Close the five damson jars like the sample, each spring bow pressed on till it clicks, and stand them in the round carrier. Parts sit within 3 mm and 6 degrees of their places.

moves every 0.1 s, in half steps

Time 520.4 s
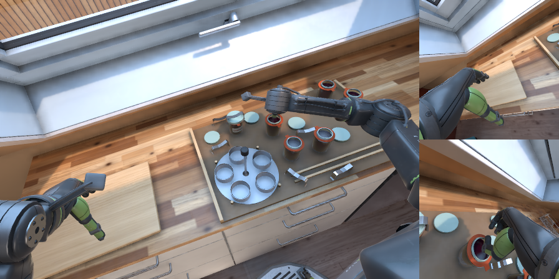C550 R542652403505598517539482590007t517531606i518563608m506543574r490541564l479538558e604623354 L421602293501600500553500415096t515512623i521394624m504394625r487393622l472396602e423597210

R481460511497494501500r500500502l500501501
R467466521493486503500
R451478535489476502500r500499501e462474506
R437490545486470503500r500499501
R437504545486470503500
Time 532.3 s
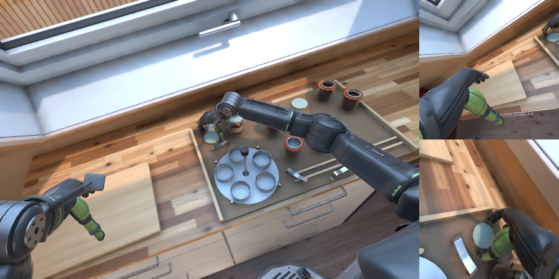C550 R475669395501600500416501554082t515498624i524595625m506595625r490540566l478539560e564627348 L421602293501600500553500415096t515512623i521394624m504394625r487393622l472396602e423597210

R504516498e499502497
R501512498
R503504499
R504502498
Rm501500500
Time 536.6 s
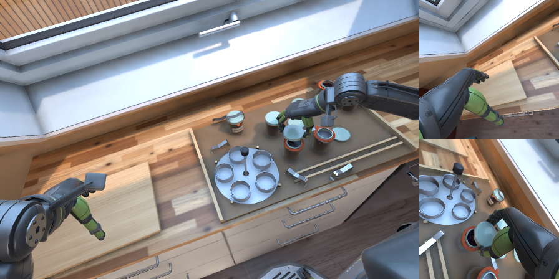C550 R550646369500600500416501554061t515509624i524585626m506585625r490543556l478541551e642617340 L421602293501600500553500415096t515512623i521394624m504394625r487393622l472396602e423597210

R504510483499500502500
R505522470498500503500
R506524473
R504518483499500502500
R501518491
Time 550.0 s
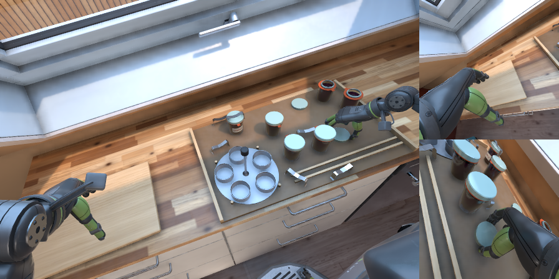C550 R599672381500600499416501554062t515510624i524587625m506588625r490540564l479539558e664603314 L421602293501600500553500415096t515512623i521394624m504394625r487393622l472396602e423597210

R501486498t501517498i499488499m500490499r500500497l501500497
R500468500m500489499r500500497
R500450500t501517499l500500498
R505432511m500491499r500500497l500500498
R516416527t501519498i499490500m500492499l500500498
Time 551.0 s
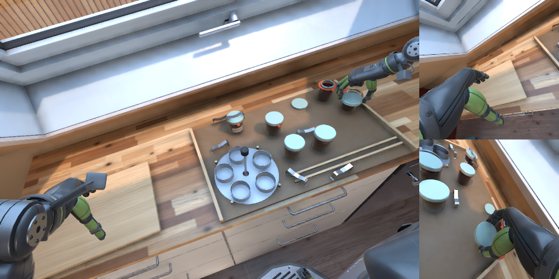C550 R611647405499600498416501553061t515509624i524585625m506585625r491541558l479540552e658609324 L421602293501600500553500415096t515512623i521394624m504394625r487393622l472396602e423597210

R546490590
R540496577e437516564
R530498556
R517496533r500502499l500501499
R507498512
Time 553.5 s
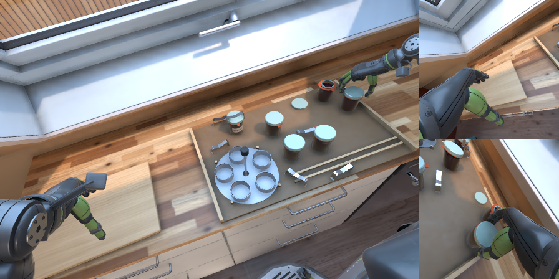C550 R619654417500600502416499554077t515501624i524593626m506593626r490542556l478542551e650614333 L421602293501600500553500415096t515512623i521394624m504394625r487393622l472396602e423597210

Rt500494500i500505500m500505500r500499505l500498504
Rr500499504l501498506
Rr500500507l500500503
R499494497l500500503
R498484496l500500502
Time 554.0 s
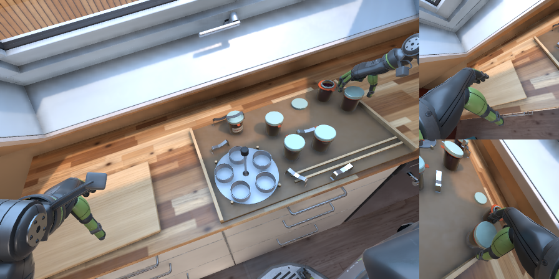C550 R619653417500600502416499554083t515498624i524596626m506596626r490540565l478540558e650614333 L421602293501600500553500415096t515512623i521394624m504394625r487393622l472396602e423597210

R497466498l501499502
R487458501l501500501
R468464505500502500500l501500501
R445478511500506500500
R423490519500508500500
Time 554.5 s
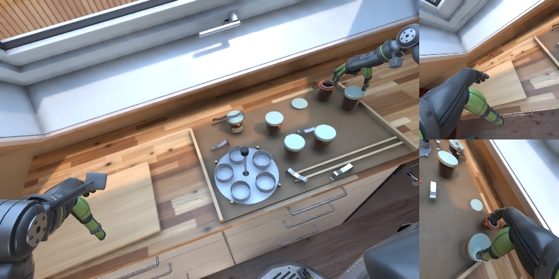C550 R611646420500600501417499556083t515498624i524596626m506595626r490540566l479539559e647614336 L421602293501600500553500415096t515512623i521394624m504394625r487393622l472396602e423597210

R411496523498510499500
R403498524497510501500
R403496524499510502500
R404496526500512500500
R411498523500512500500
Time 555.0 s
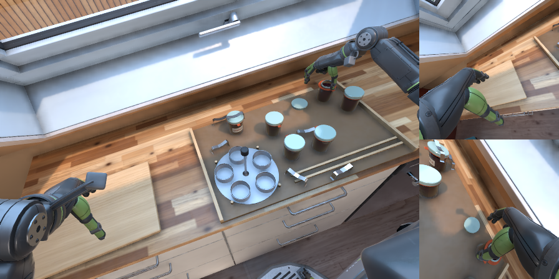C550 R585646427500600500424500564083t515498624i524596626m506595626r490540566l479539559e633616346 L421602293501600500553500415096t515512623i521394624m504394625r487393622l472396602e423597210

R421502518500510500500
R441514514500506500500
R464532507
R486554503e494518498
R498572499e502524497
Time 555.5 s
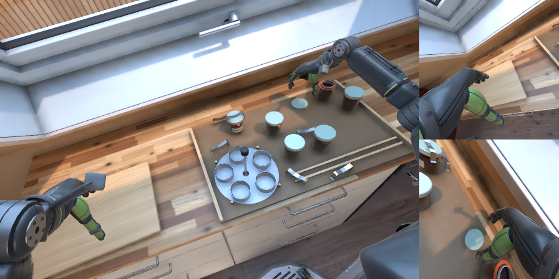C550 R573655430500600499426501567083t515498624i524596626m506595626r490540566l479539559e624619350 L421602293501600500553500415096t515512623i521394624m504394625r487393622l472396602e423597210

R502568497e506522494
R502554497
R501530498
hold
hold
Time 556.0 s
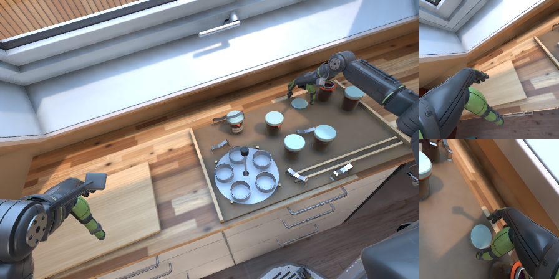C550 R573665430500600499426500567083t515498624i524596626m506595626r490540566l479539559e625623348 L421602293501600500553500415096t515512623i521394624m504394625r487393622l472396602e423597210

R499496497
hold
R501504498501502498500
R502516497
R502522497
R502520497
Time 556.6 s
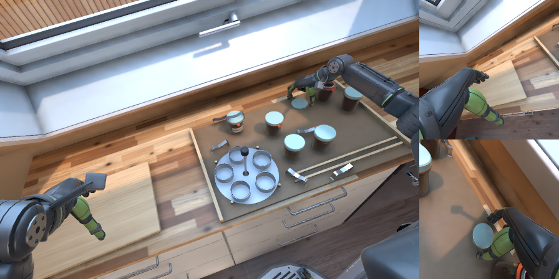C550 R574669430501600500427501568083t515498624i524596626m506595626r490540566l479539559e626624348 L421602293501600500553500415096t515512623i521394624m504394625r487393622l472396602e423597210

R499518497
R499516497
R499512497
hold
hold
R502500497500500500500
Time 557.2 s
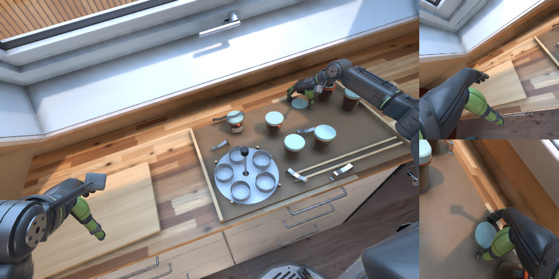C550 R573672430500600500427500568083t515498624i524596626m506595625r490540566l479539559e625625348 L421602293501600500553500415096t515512623i521394624m504394625r487393622l472396602e423597210

hold
hold
Rt500512500i500489500m500488500
hold
Rt500511500i500489500m500488500
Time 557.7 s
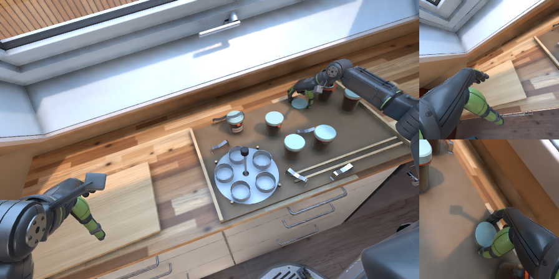C550 R573672430500600500427500568065t515507624i524586626m506588625r490540566l479539559e626626348 L421602293501600500553500415096t515512623i521394624m504394625r487393622l472396602e423597210

Rt500501500i499500500m500499500
Rt500507500i499498500m500498500r500500499l500500499
Rt501514499i499495500m500495499r500500497l500500497
Rt501516499i500492500m500493499
Rt501517499i500489500m500490499r500500497
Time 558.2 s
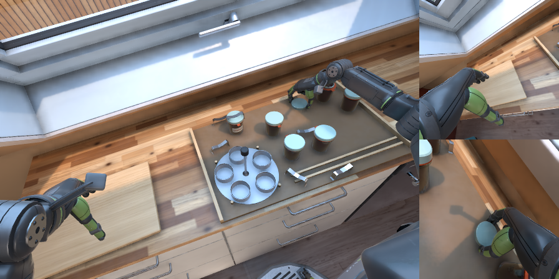C550 R574672430500600500427500568062t515510624i524587626m506587625r490540563l479539557e626626348 L421602293501600500553500415096t515512623i521394624m504394625r487393622l472396602e423597210

R500494500i499488499m500489499r500500497l501501498
R501486498l501501498
R501470498t501517498r500500497l501501498
R499454497t501519498i499491500m500492499r500500497l500500498
R499434497500502500500
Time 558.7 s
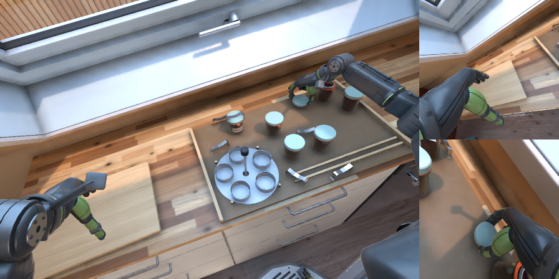C550 R574666430501600500427501568061t515509625i524585625m506585625r490540559l479540554e626624348 L421602293501600500553500415096t515512623i521394624m504394625r487393622l472396602e423597210

R501414498r500501497l500500498
R512410503500504500500
R529422507500506500500
R551444514500510500500r499501499l500501499
R574466522500512500500
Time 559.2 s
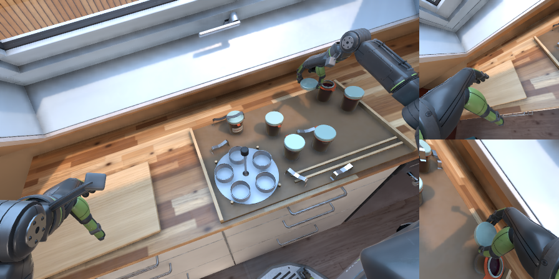C550 R582647433501600500431501573061t515509625i524585626m506586625r490541557l479541552e626616349 L421602293501600500553500415096t515512623i521394624m504394625r487393622l472396602e423597210

R587484528500514500500
R591494529500514500500t500518498r500502499l500501499
R576496523500512500500
R554498516500508500500
R531498508501506498500
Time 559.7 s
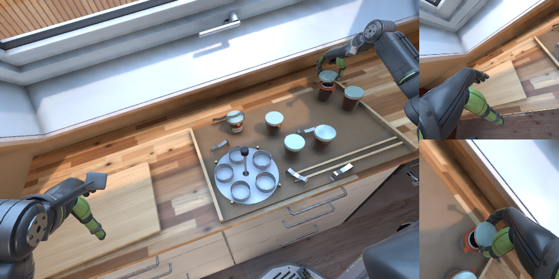C550 R601646440500600499439501579061t515509624i524585626m506586625r490543556l478542551e626613350 L421602293501600500553500415096t515512623i521394624m504394625r487393622l472396602e423597210

R512496500
R501496498
hold
hold
R495508485503498502500
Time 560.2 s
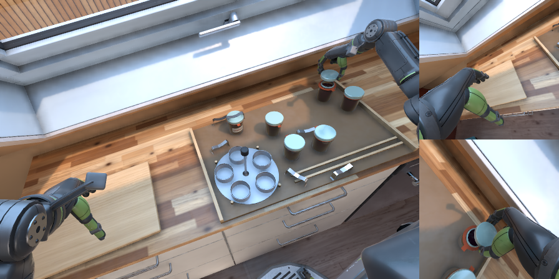C550 R602646440500600500440500580061t515509624i524585626m506586625r490543556l478542551e625613350 L421602293501600500553500415096t515512623i521394624m504394625r487393622l472396602e423597210

R492520473505498503500e551518474
R494522472e543518475
R496518481502500501500e523510487
R497516491e509508494
R499514497
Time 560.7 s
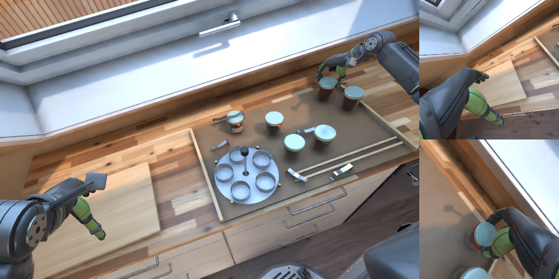C550 R600652435499600502439498579061t515509624i524585626m506586625r490543556l478542551e634616345 L421602293501600500553500415096t515512623i521394624m504394625r487393622l472396602e423597210

R498508499
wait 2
Rt501514499i500493499m500494499
R499500497t500505500i500498500m500498500
Rt500499500i500501500m500501500
R501500498t500497500i500503500m500503500
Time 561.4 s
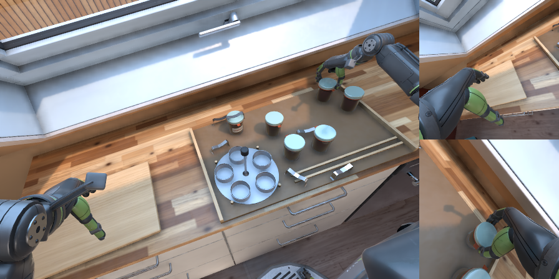C550 R600653436499600502439498579064t514507624i524586626m506587625r490543556l478542551e634617345 L421602293501600500553500415096t515512623i521394624m504394625r487393622l472396602e423597210

Rt500495500i500505500m500505500
Rt500494500i500507500m500506500r500498504l500498503
Ri500504500m500503500r500499503l500499504
Rt501498500r500498507l501498506
Rr500500504l500499502
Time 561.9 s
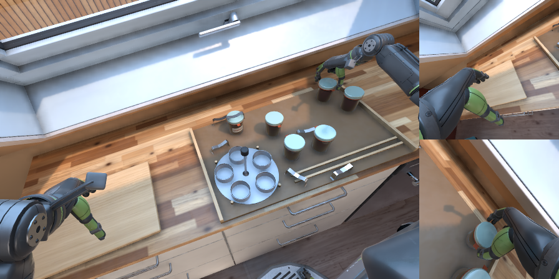C550 R600653436499600502439498579075t515501624i524592626m506592625r490541561l478540556e634617345 L421602293501600500553500415096t515512623i521394624m504394625r487393622l472396602e423597210

Rr500500504l501498503
R499492497r500500502l501499503
R499470497r500500502
R498450496r500500502
R486444493r500500502l500500501
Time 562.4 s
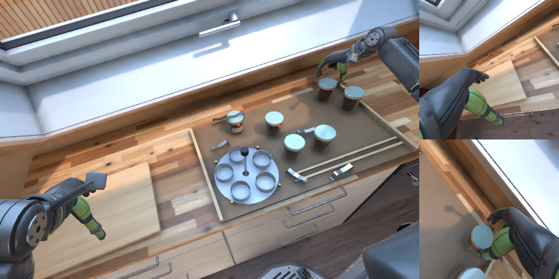C550 R600647436499600502439498579075t515502624i524592626m506592625r490541565l479539559e634615345 L421602293501600500553500415096t515512623i521394624m504394625r487393622l472396602e423597210

R469452489499502502500r500499501
R442470483498506503500r500499501
R417488477498510503500
R399498472497512505500
R393498470497512505500
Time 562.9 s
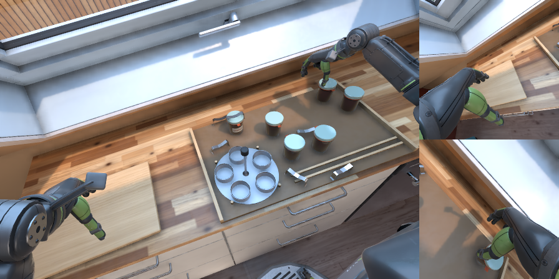C550 R580642430496600500445498584075t515502624i524592626m506592625r490540566l479539559e631615347 L421602293501600500553500415096t515512623i521394624m504394625r487393622l472396602e423597210

R391498469497510505500e468502515
R391496469497510505500e463498516
R391496469497512505500
R391498469496512507500
R393498470496512507500
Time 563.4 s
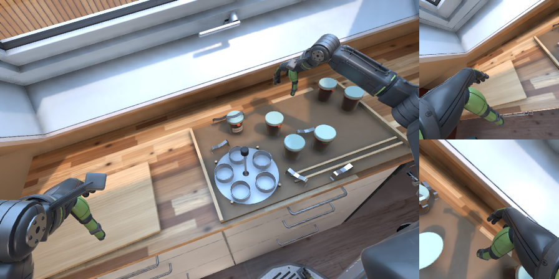C550 R550642423491600497455499589075t515502624i524592626m506592625r490540566l479539559e620616351 L421602293501600500553500415096t515512623i521394624m504394625r487393622l472396602e423597210

R391498469497512505500
R391498469497512505500
R391498469498512506500
R394496471498512506500e424494510
R396496470498510506500e419494507
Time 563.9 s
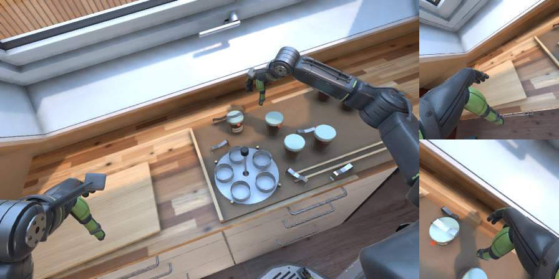C550 R520642415486599496465499594075t515502624i524592626m506592625r490540566l479539559e601616355 L421602293501600500553500415096t515512623i521394624m504394625r487393622l472396602e423597210

R394498468498510506500e412496502
R393500470498512506500e408490497
R397498471498512506500e410490491
R402498471498510506500
R424508477499508504500
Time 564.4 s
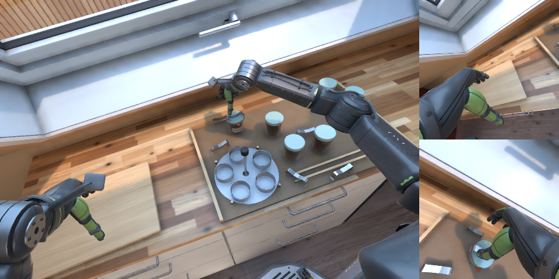C550 R492642408481598495475499597075t515502624i524592626m506592625r490540566l479539559e578614354 L421602293501600500553500415096t515512623i521394624m504394625r487393622l472396602e423597210

R449520483499506504500
R477532492
R494538498
R503524499
R504508498500500500500
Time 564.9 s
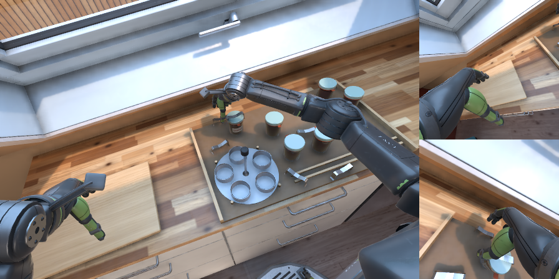C550 R486650406479598496477499597075t515502624i524592626m506592625r490540566l479539559e572617352 L421602293501600500553500415096t515512623i521394624m504394625r487393622l472396602e423597210

hold
R501496498
hold
hold
hold
hold
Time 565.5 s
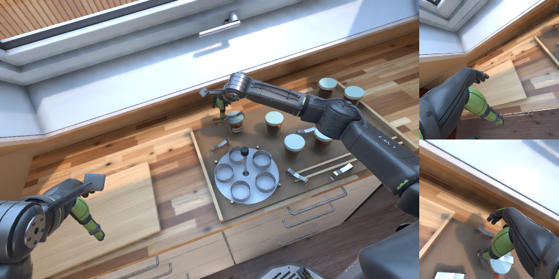C550 R486649406479598496477499597075t515502624i524592626m506592625r490540566l479539559e571617352 L421602293501600500553500415096t515512623i521394624m504394625r487393622l472396602e423597210

R507498500
R507498500
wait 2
Ri499501500m500499500
Rt500497500i498504500m499486497
Rt500492500i495509500m499465482
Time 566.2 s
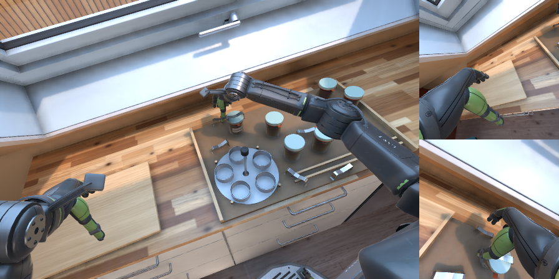C550 R487650406479598496477499597075t515501624i523593626m506589625r490540566l479539559e572617352 L421602293501600500553500415096t515512623i521394624m504394625r487393622l472396602e423597210

Rt500488499i493512499m499458463
Rt500489499i493509498m501467454
hold
Ri498502499m501496485
Rm500499495
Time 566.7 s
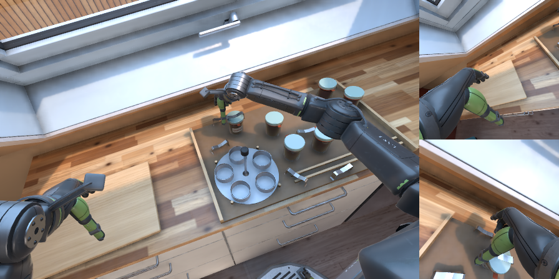C550 R487650406479598496477499597070t515488623i515603624m506544576r490540566l479539559e572617352 L421602293501600500553500415096t515512623i521394624m504394625r487393622l472396602e423597210

hold
Rm500500499
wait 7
Rt500508501i500496501
Rt500517501i500488501
Rt500516501i500488501
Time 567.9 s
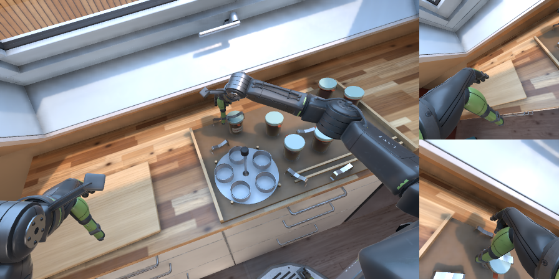C550 R487650406479598496477499597061t515495624i515599626m506544574r490540566l479539559e572617352 L421602293501600500553500415096t515512623i521394624m504394625r487393622l472396602e423597210

Rt500514500i500492499
Rt500514500i500491499
Rt500514500i500489500
Rt500514500i500487500
Rt500510500i500488500
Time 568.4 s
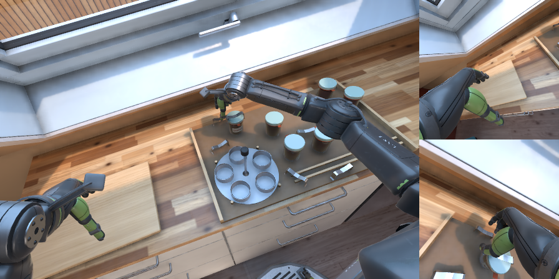C550 R487650406479598496477499597030t515517624i515581625m506544574r490540566l479539559e572617352 L421602293501600500553500415096t515512623i521394624m504394625r487393622l472396602e423597210

Rt500497500i500496500
Rt500502500i500495500m500500499r500500499
Rt500501500m500500499r500499500
Ri500495500m500499500r500500501
Ri500497500m500500501r500500501
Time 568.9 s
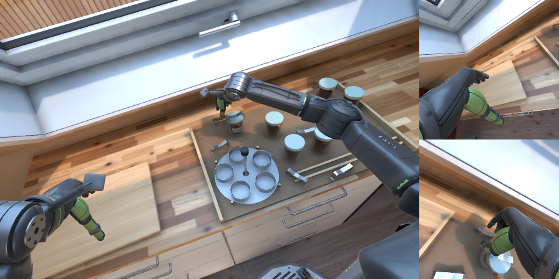C550 R487650406479598496477499597021t515521624i515573625m506543574r490540566l479539559e572617352 L421602293501600500553500415096t515512623i521394624m504394625r487393622l472396602e423597210

Rt501508499i501491499m500500499r500501498l500501499
Rt500502500i500497500m500501500r500500499l501500500
Rt500508498i500492498m500500498r500500498l500500499
Rt499497500i499503500m500500501r500500501l500500501
hold
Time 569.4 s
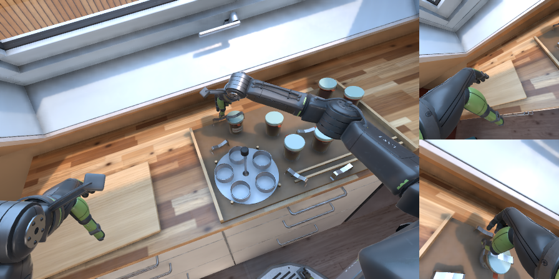C550 R487650406479598496477499597011t515528623i516565624m506543573r490540565l479539559e572617352 L421602293501600500553500415096t515512623i521394624m504394625r487393622l472396602e423597210

hold
Rt500498501
hold
R503498502
R500504514
R497510529500502500500
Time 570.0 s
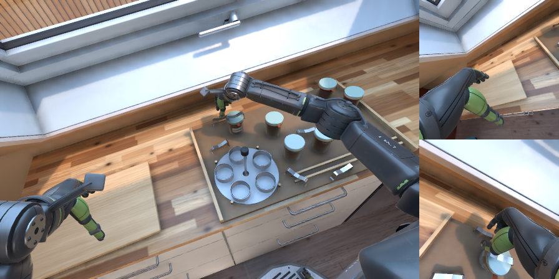C550 R486650408479598496477499597018t515523625i515570625m506543574r490541566l478539560e571617352 L421602293501600500553500415096t515512623i521394624m504394625r487393622l472396602e423597210

R494528534498502499500
R495546533
R497550522
R501536513
R504520505
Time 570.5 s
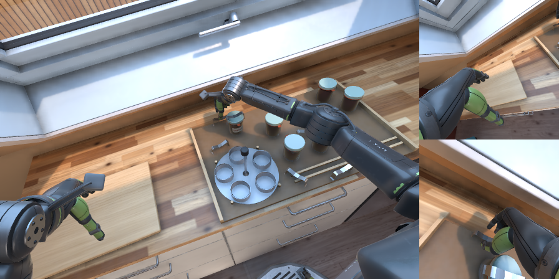C550 R484660415480598495477501597018t515523625i515570625m506543574r490541566l478539560e563619349 L421602293501600500553500415096t515512623i521394624m504394625r487393622l472396602e423597210

hold
hold
hold
R502506497
R502516497
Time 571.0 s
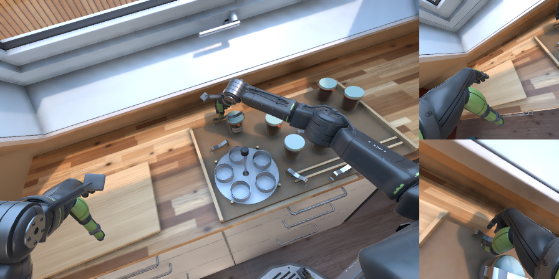C550 R484663415480598495477500597018t515523625i515570625m506543574r490541566l478539560e563620349 L421602293501600500553500415096t515512623i521394624m504394625r487393622l472396602e423597210

R502520497
R503516499
R504516498
R504514498
hold
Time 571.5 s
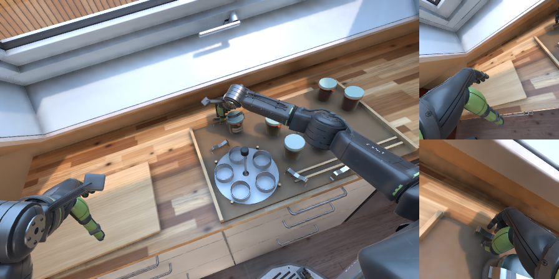C550 R484667416480598495478500597018t515523625i515570625m506543574r490541566l478539560e563623348 L421602293501600500553500415096t515512623i521394624m504394625r487393622l472396602e423597210

hold
hold
hold
R504498498
R502498497
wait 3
Rt500506500i500496501
hold
Rt500506500i500495500
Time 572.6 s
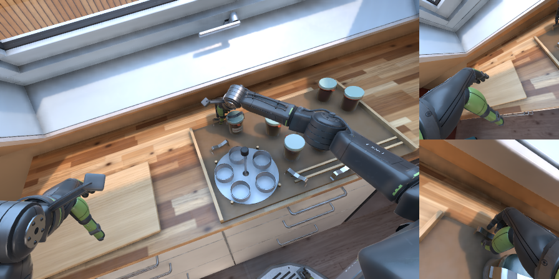C550 R484667415480598495478500597013t515527625i515568626m506543574r490541566l478539560e563623348 L421602293501600500553500415096t515512623i521394624m504394625r487393622l472396602e423597210

Rt500505500i500493500
Rt500504500i500493500
Rt500504500i501494500
Rt500505500i501493500
Rt500505500i501493500
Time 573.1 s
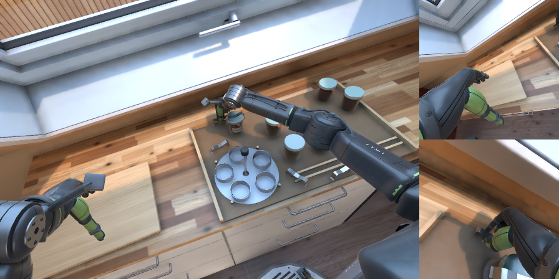C550 R484667415480598495478500597004t515533625i516560626m506543574r490541566l478539560e563623348 L421602293501600500553500415096t515512623i521394624m504394625r487393622l472396602e423597210

Rt500503499i500495498
Rt501507497i502491496m500500498r500500498l501500498
Rt501512495i502488494m500500497r500500497
Ri502489496l501500497
R504492498t501509497i501492497m500500497r500500497
